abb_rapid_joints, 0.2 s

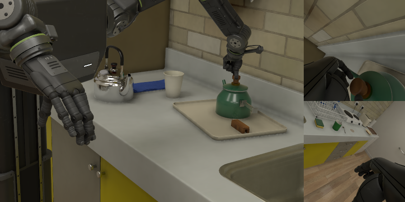R joints 25 90 -3 119 -98 76 -150, 447 -387 337, 0 0 -100, 100 0 0, 81, tips 13 -10 103, 18 89 104, 3 90 105, -11 90 102, -24 88 86. L joints -32 122 -39 78 103 -43 115, 260 740 143, 0 1 -100, 51 -86 -1, 21, tips 14 -16 90, 14 -63 92, 6 -37 62, -9 -34 55, -18 -32 50. Torso joints 848. Base. Camera 946 -929 626, -50 80 -31, 84 54 4
T_ROB_R: MoveAbsJ [24.6,89.7,-3.5,119.4,-98.2,76.4,-149.6], vmax, fine, tool0;
T_ROB_R: g_MoveTo 80.6;
T_ROB_R: Set_thumb [12.5,-10.4,103.3];
T_ROB_R: Set_index [17.7,89.0,104.3];
T_ROB_R: Set_middle [3.3,89.6,105.3];
T_ROB_R: Set_ring [-10.5,89.9,102.2];
T_ROB_R: Set_little [-23.7,87.8,85.8];
T_ROB_L: MoveAbsJ [-32.2,121.9,-39.0,77.9,103.2,-43.0,115.1], vmax, fine, tool0;
T_ROB_L: g_MoveTo 21.2;
T_ROB_L: Set_thumb [13.5,-15.8,90.1];
T_ROB_L: Set_index [13.5,-62.7,91.6];
T_ROB_L: Set_middle [5.7,-36.5,61.9];
T_ROB_L: Set_ring [-8.6,-34.4,54.7];
T_ROB_L: Set_little [-18.2,-32.5,49.7];
Set_torso [848.2];
Set_base [0.0,0.0,0.0];

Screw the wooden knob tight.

T_ROB_R: MoveAbsJ [24.6,89.4,-3.4,119.3,-98.3,76.6,-149.7], vmax, fine, tool0;
T_ROB_L: MoveAbsJ [-44.3,118.0,-24.1,62.7,115.8,-63.3,121.6], vmax, fine, tool0;
T_ROB_L: g_MoveTo 18.3;
T_ROB_L: Set_thumb [13.5,-18.8,90.1];
T_ROB_L: Set_index [13.5,-59.7,91.6];
T_ROB_L: Set_middle [5.7,-36.6,62.7];
T_ROB_L: Set_ring [-8.6,-33.4,55.7];
T_ROB_L: Set_little [-18.0,-32.5,49.8];
